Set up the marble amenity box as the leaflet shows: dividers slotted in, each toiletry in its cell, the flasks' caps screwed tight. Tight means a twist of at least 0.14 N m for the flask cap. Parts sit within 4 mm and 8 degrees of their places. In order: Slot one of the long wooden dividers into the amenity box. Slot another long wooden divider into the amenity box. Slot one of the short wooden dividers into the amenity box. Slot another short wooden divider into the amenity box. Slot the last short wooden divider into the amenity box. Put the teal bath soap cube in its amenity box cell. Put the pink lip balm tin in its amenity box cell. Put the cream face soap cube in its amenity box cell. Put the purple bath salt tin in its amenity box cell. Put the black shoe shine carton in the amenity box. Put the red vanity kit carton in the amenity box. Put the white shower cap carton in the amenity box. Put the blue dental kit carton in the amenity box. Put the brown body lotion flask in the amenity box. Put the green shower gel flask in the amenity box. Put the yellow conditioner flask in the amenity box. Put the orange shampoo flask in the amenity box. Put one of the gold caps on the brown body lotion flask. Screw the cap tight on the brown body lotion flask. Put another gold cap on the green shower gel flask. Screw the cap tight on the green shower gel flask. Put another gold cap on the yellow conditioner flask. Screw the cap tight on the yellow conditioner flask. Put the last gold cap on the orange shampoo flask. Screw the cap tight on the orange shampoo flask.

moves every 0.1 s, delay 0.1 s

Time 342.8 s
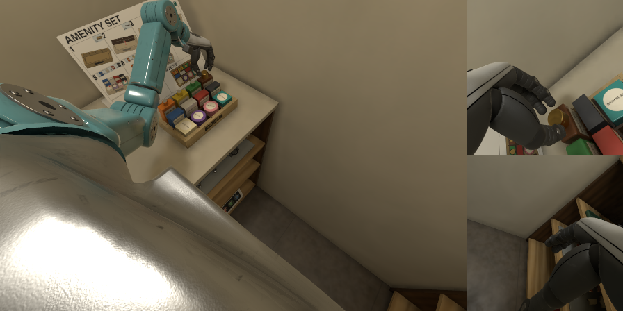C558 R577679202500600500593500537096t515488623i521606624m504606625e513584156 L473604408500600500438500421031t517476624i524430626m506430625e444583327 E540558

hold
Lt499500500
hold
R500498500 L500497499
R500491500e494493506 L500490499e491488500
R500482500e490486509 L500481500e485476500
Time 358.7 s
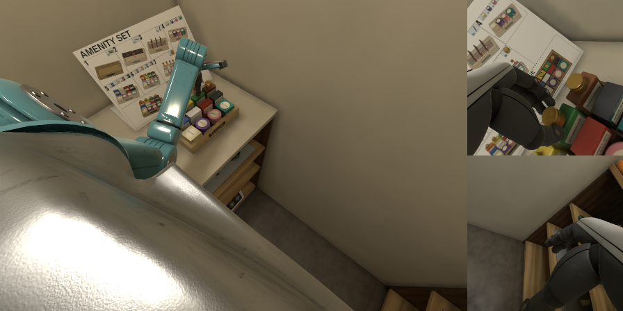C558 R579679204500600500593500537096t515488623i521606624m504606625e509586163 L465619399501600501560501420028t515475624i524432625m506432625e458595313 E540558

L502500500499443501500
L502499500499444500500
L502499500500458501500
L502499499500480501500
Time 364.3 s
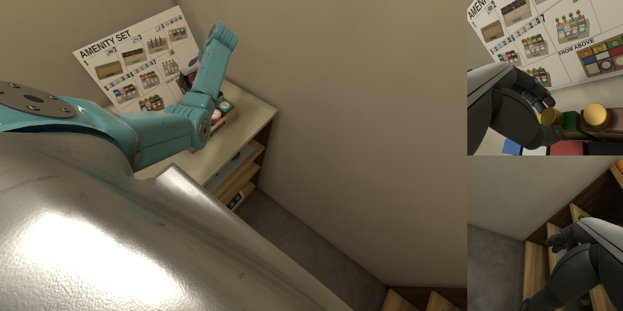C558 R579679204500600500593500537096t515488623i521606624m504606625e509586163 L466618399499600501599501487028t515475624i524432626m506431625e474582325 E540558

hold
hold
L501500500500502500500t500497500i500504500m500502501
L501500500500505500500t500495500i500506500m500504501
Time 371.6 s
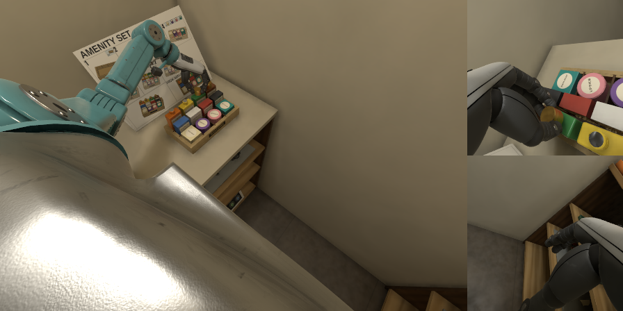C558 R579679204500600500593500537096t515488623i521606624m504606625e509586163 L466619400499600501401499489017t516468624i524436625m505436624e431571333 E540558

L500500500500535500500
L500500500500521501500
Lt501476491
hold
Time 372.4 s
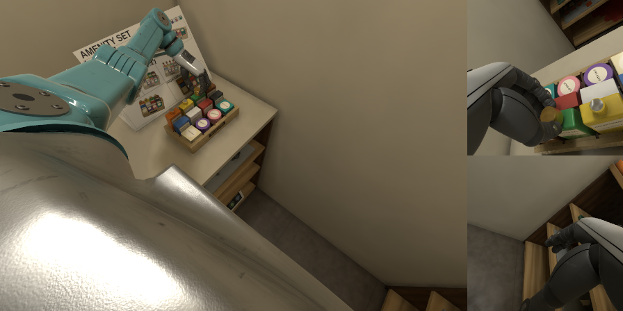C558 R579679204500600500593500537096t515488623i521606624m504606625e509586163 L466619400499600501404499529018t515469624i524436625m506436625e441562341 E540558

L500500500500496500500t501500500i499500500m499500500
L500500501500485500500t500501500i499499500m499499500
L500501500501470500500i500498500m500499500
L499500500501460500500t500501500i500498500m500498500
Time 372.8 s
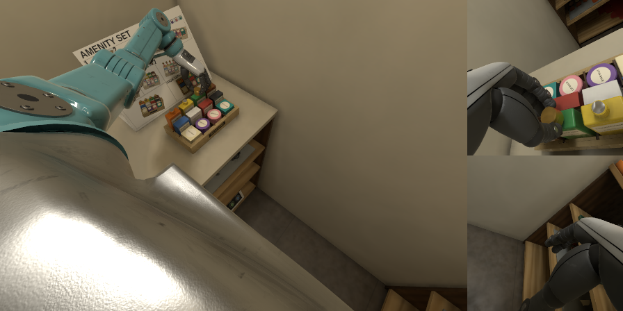C558 R579679204500600500593500537096t515488623i521606624m504606625e509586163 L466619400499600500401499515021t514471624i524435625m506435625e434568336 E540558

L499500499500452499500t501502500i500497500m500497500e468533462
L500499500500446499500m500499500
L501500499501444499500e485529463
L501499499501444499500t500502500
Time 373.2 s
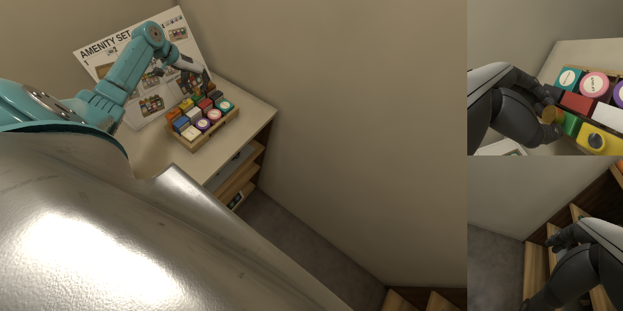C558 R579679204500600500593500537096t515488623i521606624m504606625e509586163 L466619400498600500415498447026t515473624i524432625m506433625e423581320 E540558

L501500500501444499500m500499500e513527475
L501500501501443499500
L502500500501443499500t500501500m501499500
L502500500501443500500
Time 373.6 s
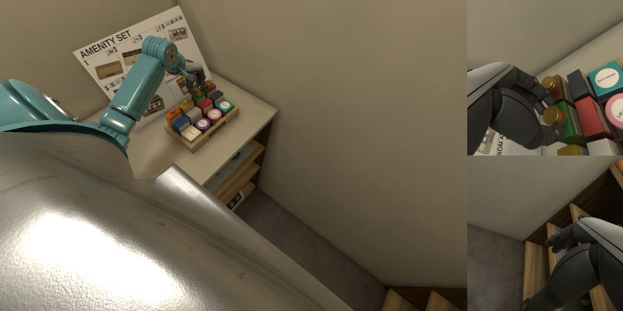C558 R579679204500600500593500537096t515488623i521606624m504606625e509586163 L466619400500600501480500402028t515474624i524431625m506432625e432591313 E540558

L502500500500443500500
L502500500500443500500
L502500500500443500500
L502500500499443501500
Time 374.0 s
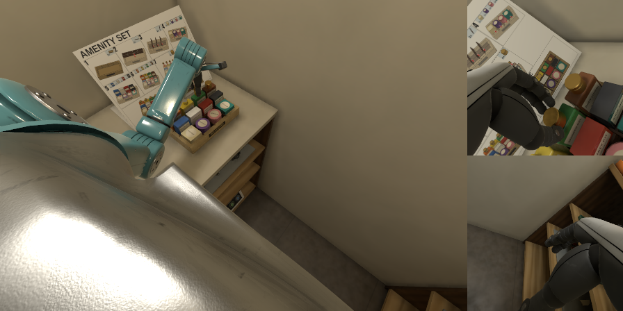C558 R579679204500600500593500537096t515488623i521606624m504606625e509586163 L466619400500600501558501418028t515475624i524431625m507432625e453593316 E540558

L503500500499444501500
L503499499499448501500
L503499499500466501500
hold
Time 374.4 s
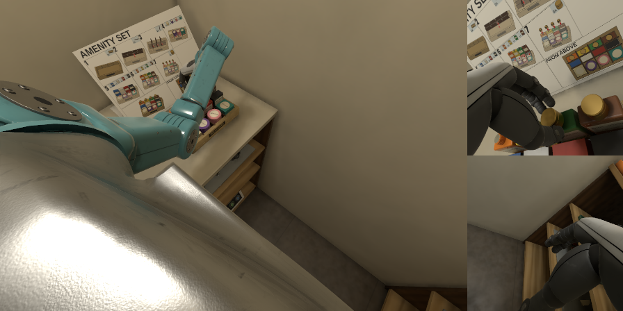C558 R579679204500600500593500537096t515488623i521606624m504606625e509586163 L466619400500600501598501481028t515475624i524431625m507432625e470583326 E540558

L501499499499498500500
hold
hold
L501500500500502500500t500495500i500505500m500504500
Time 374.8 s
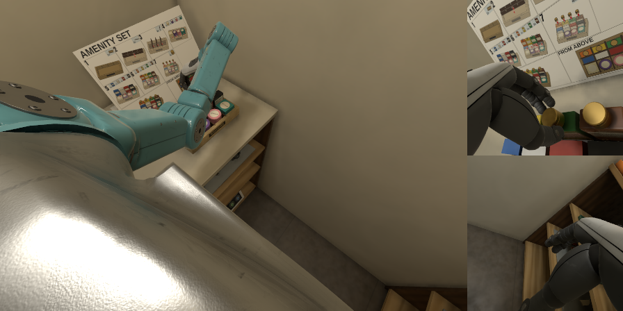C558 R579679204500600500593500537096t515488623i521606624m504606625e509586163 L466619400499600500599501486028t515475624i524431625m507432625e471583326 E540558

L501500500500505500500
L501500499500511500500t500495500i500505500m500504500
L501501499500518500500t500499500i500501500m500499500
L500501499500532500500t501491497i499504498m500504498e473519483
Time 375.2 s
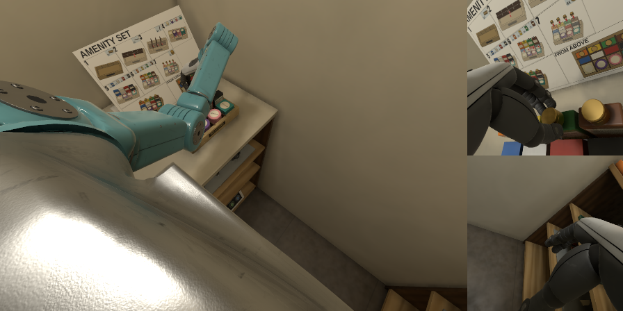C558 R579679204500600500593500537096t515488623i521606624m504606625e509586163 L467619399499600501597501475021t515472625i524436626m507435625e468586323 E540558

L499501500500545500500t501481494i499509497m499508497
L499500500500553500500t502476491i498513496m499512496
L500500499499554500500
L500500500499554500500t502477492i498513496m500511496
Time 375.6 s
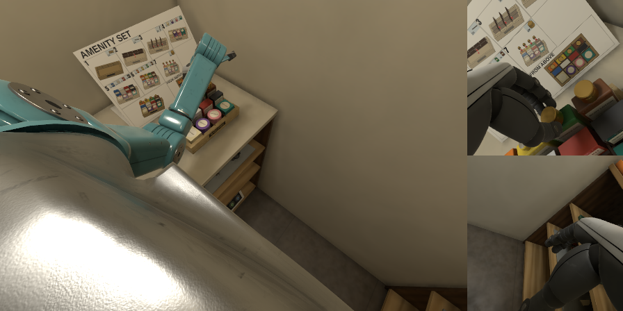C558 R579679204500600500593500537096t515488623i521606624m504606625e509586163 L467620399499600501562501422018t516469624i524436625m506436625e451594315 E540558

L499500500500554500500e448498491
L499500500500555500500
L499500500499555500500
L499500501499554499500
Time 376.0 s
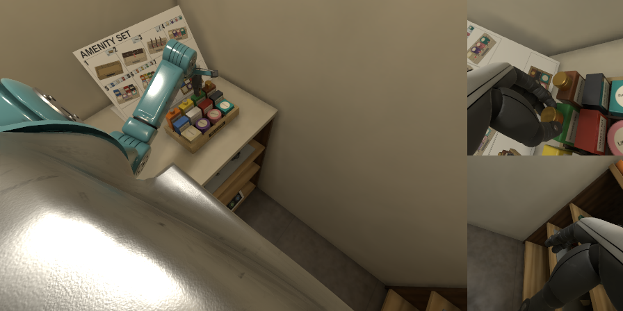C558 R579679204500600500593500537096t515488623i521606624m504606625e509586163 L466619399498600501488501401017t516469624i524437625m506436625e431590313 E540558

L499500501499554499500
L499500501499554499500e484474522
L499500501499554499500
L499500501499554500500
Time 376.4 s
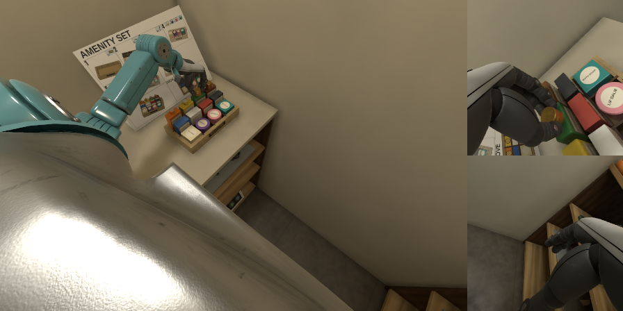C558 R579679204500600500593500537096t515488623i521606624m504606625e509586163 L466620399499600501422500437017t516469624i524437625m506437625e423580321 E540558

L499500502499553500500
L499500502499548500500
L500500501500542500500
L500500500500535501500
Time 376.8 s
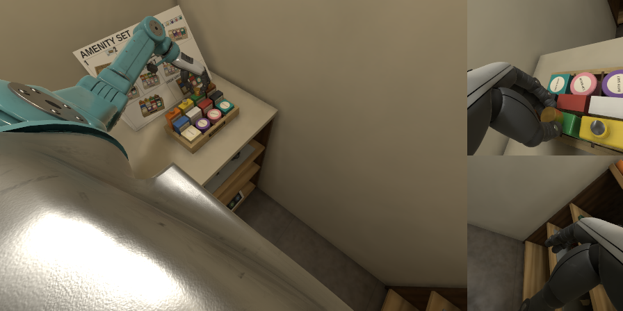C558 R579679204500600500593500537096t515488623i521606624m504606625e509586163 L466620400500600501400500504017t516469624i524437625m506437625e434567336 E540558

L500500500500520501500t501477491
L500500500500507501500
L499500500
hold
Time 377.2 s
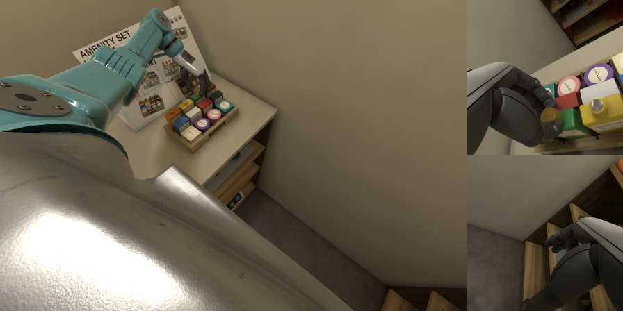C558 R579679204500600500593500537096t515488623i521606624m504606625e509586163 L466619399499600501404499529017t515469624i524437625m506436625e440562341 E540558

hold
L500500500500500500500
Lt501479493i498511497m500510496
L500500500500498500500t500490497i499505498m500505498
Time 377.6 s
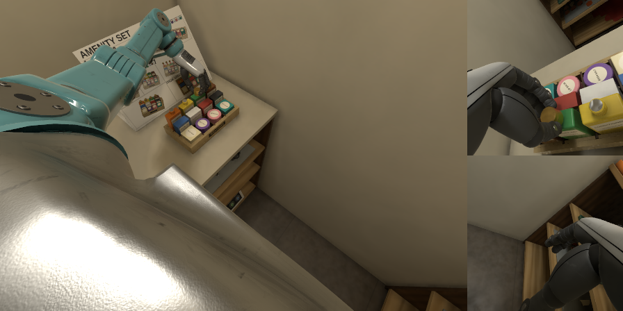C558 R579679204500600500593500537096t515488623i521606624m504606625e509586163 L466620399500600501404499529017t515469624i524437625m506436625e440562341 E540558

L500500500500496500500t500501500i500499500m499500500
L500500501500484500500m500499500
L500501501501469500500t500501500i500498500m500498500
L499500500501458500500t500501500i500498500m500498500
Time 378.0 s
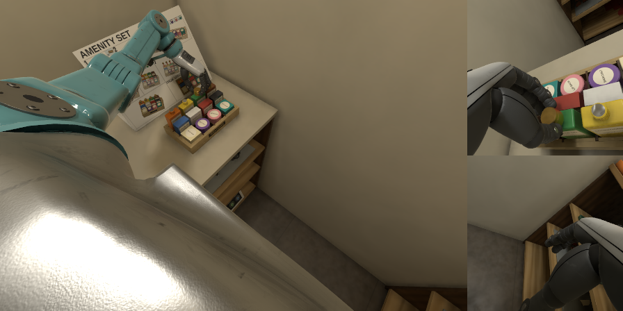C558 R579679204500600500593500537096t515488623i521606624m504606625e509586163 L466620400499600501400499506022t515472624i525435625m506435625e432568335 E540558

L499499499500451499500t500502500i500497500m500497500e467530462
L501499499500446499500m500498500
L501500499501444499500t500502500
L501500500501444499500e497525471
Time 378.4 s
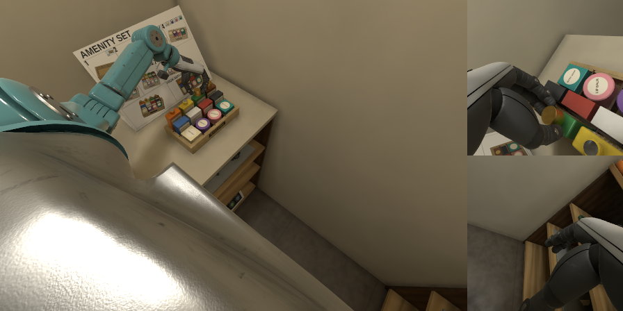C558 R579679204500600500593500537096t515488623i521606624m504606625e509586163 L466620399498600500423499437026t514473624i525432625m506432625e421580320 E540558

L501500500501444499500i499499500
L501500500501443499500t501501500
L501500500501443499500m500499500
L501500500500443499500
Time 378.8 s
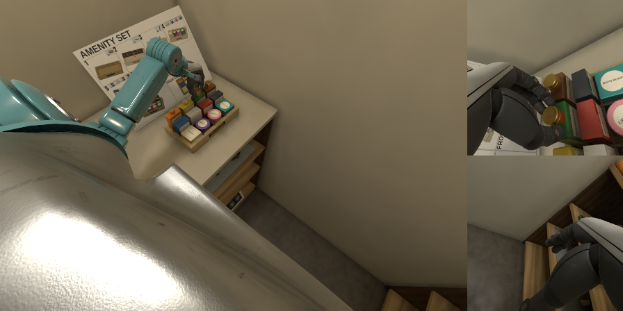C558 R579679204500600500593500537096t515488623i521606624m504606625e509586163 L466620400500600501492501400028t515474624i524431625m506432625e430590313 E540558

L502500500500443500500
L502500500500443501500
L502500500500443501500
L502500500499443500500
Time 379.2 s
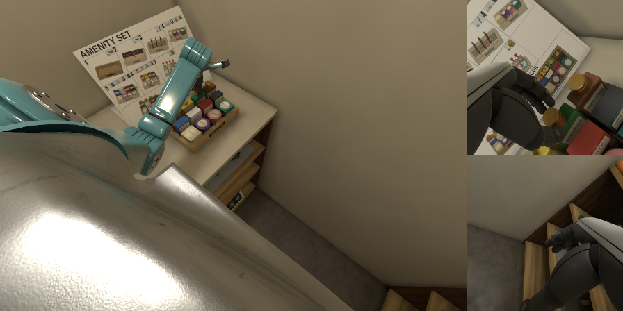C558 R579679204500600500593500537096t515488623i521606624m504606625e509586163 L465620400500600501567501426029t515475624i524431625m506431625e451592317 E540558

L503500499499443500500
L503499499499449501500
L503499499499469501500
L502499499500488501500
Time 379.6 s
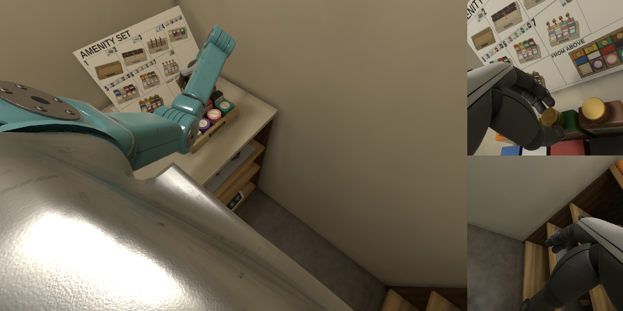C558 R579679204500600500593500537096t515488623i521606624m504606625e509586163 L466620400499600501599501484029t515475624i524431625m506431625e468583326 E540558

L501499499500498500500
hold
L501500500
hold
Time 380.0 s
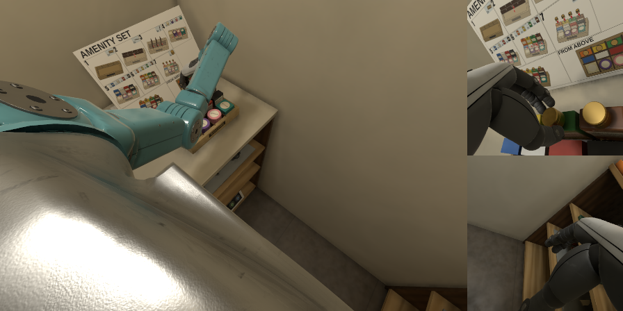C558 R579679204500600500593500537096t515488623i521606624m504606625e509586163 L466619399499600501599501486029t515475624i524431625m506431625e469583326 E540558

Lt500498500i500503500m500503500
L500500500500502500500t500496500i500504500m500504500
L501500500500506500500i500505500m500504500
L501501500500511500500t500496500i500505500m500504500
L501501501499519500500t499500500i500501500m501500500
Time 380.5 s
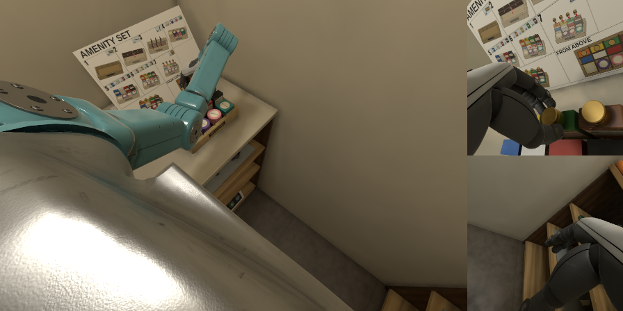C558 R579679204500600500593500537096t515488623i521606624m504606625e509586163 L466620399499600501598501480022t515472624i524435625m506435625e467585325 E540558

L500501501499534500500t501490497i499504498m500504498
L499501500500547500500t502480494i499508497m499508497e458522478
L499501499500553500500t502476491i498511496m499511495
L499500499500554500500t502478492
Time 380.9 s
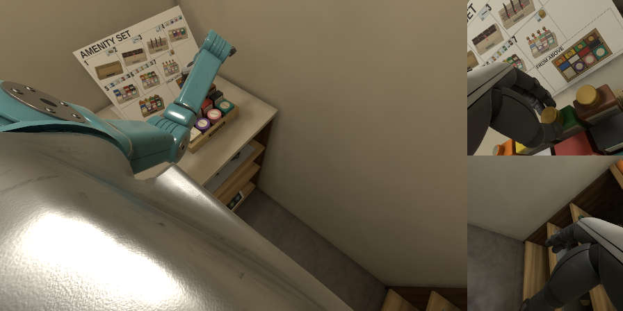C558 R579679204500600500593500537096t515488623i521606624m504606625e509586163 L466620399499600501575501434018t516469624i524436625m506436624e453592317 E540558

L500500500500554500500t501478492i498513496m500511496
L500500500500554500500
L499500500499554500500
L499500500499554500500
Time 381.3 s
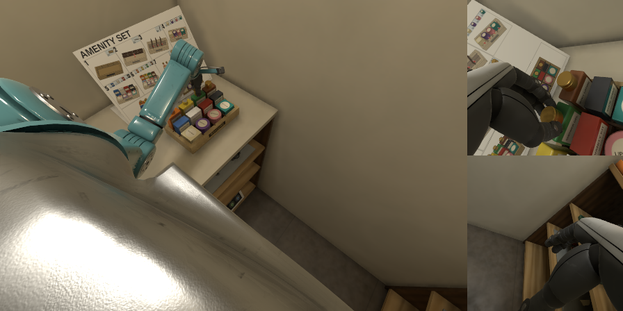C558 R579679204500600500593500537096t515488623i521606624m504606625e509586163 L466620399498600501507501400017t516469624i524437625m506437625e433591313 E540558

L499500501499554499500
L499500501499554499500
L498500501499554499500
L499500502499554499500
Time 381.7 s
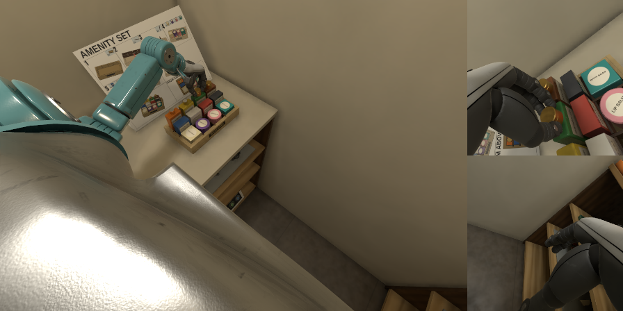C558 R579679204500600500593500537096t515488623i521606624m504606625e509586163 L466620399498600501434500425017t516469624i524437625m506437625e421580319 E540558

L499500502499554500500
L499500502499553500500
L499500501499546500500
L500500501500540500500
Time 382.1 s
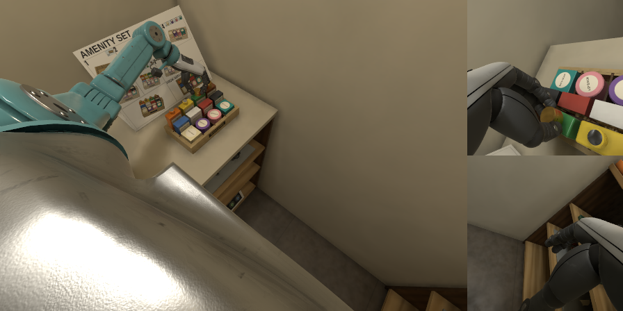C558 R579679204500600500593500537096t515488623i521606624m504606625e509586163 L466620400499600501400499490017t516469624i524437625m506437625e429569333 E540558

L500500501500534500500
L500500500500521501500
hold
L499500500
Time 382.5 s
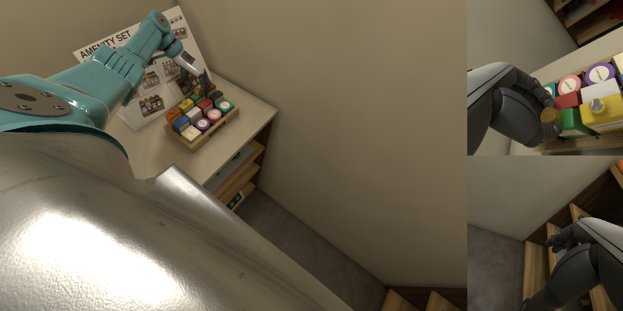C558 R579679204500600500593500537096t515488623i521606624m504606625e509586163 L466620400500600501404500529017t516469624i524437625m506437625e440561341 E540558

hold
hold
Li498511496
L500500500500498500500t501489497i499505498m500505498
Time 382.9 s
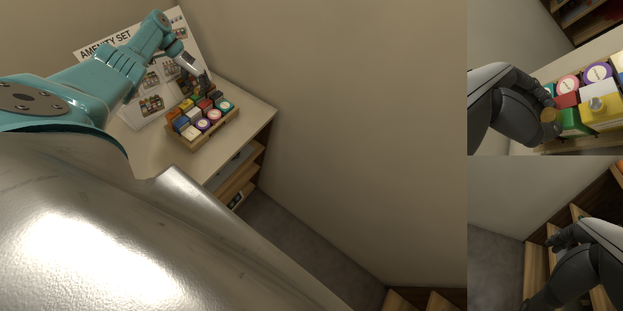C558 R579679204500600500593500537096t515488623i521606624m504606625e509586163 L466620400499600501404499529017t515469624i524437625m506437625e440561341 E540558

L500500500500493500500t500501500i500500501m500500501
L499501501500479500500i500499500m500499500
L499501500500465500500t500501500i500499500m500498500
L500500499501456500500t500501499i500498499m500498499e460531464
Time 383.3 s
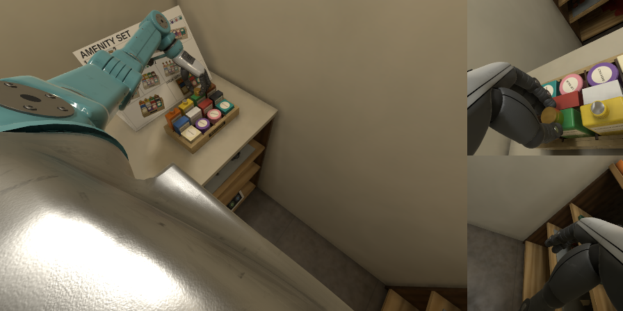C558 R579679204500600500593500537096t515488623i521606624m504606625e509586163 L466620400499600500400499509021t515471624i524435625m506436625e431568335 E540558

L500499499501450499500t500502500i500498500m500497500
L501499500501445499500i500498500
L501499500501444499500m500499500e484522468
L502499500501444498500
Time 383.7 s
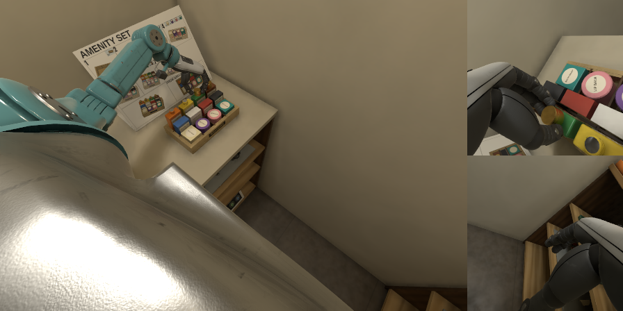C558 R579679204500600500593500537096t515488623i521606624m504606625e509586163 L466620400498600501420498440026t515473624i524433625m506433625e419578320 E540558

L501500500501443498500t500501500
L501500500501443499500m500499500
L501500500500443500500
L502500500500443500500i500499500
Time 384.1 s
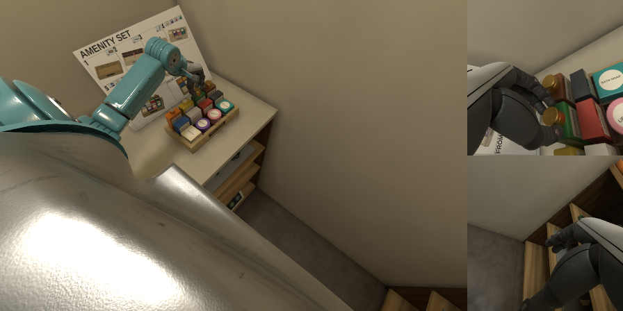C558 R579679204500600500593500537096t515488623i521606624m504606625e509586163 L466620400500600501488501401027t515474624i524432625m506432625e428588314 E540558

L502500500500443500500
L502500500500443500500
L502500500500443500500
L502500500500443501500
